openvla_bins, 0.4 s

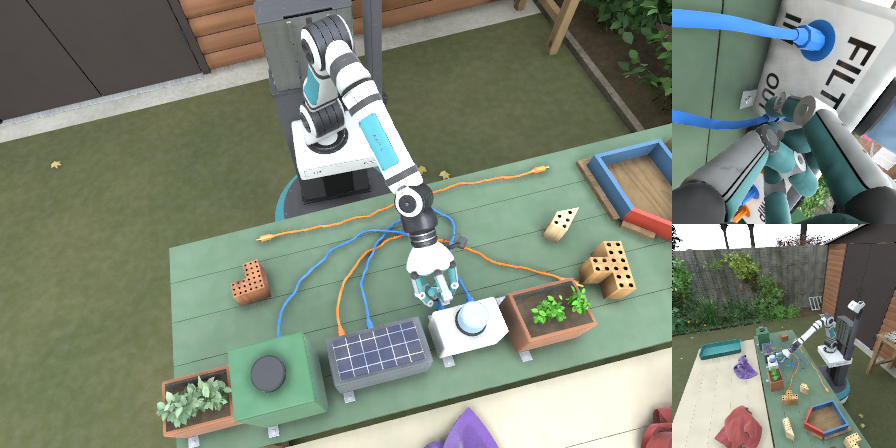R 240 185 973, 27 95 16, -49 28 -82, 32, tips 0 30 96, 2 -17 144, 16 22 108, -15 -4 143, 16 4 113. Base. Camera 1028, -10 -47 -88

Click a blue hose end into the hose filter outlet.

129 128 127 128 128 128 28 128 128 128 128 128 128 128 128 128 128 128 128 128 128 128 128 128 128
